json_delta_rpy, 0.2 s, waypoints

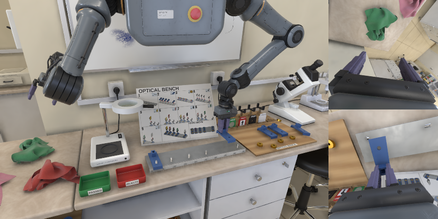R 55 -266 87, 0 0 -100, -16 99 0, 18. L 191 592 257, 0 57 -82, -48 72 50, 94. Base. Camera -766 142 562, 91 -13 -39, -14 -99 -2

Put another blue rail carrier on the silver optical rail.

{"right": {"position": {"x": -16.5, "y": 60.1, "z": 0.1}, "rotation": {"roll": 0.1, "pitch": 0.0, "yaw": 0.0}, "grip": 0.00}, "left": {"position": {"x": 0.1, "y": 0.1, "z": 0.1}}, "base": {"forward": -0.1, "left": 0.1, "turn_left": 0.0}}
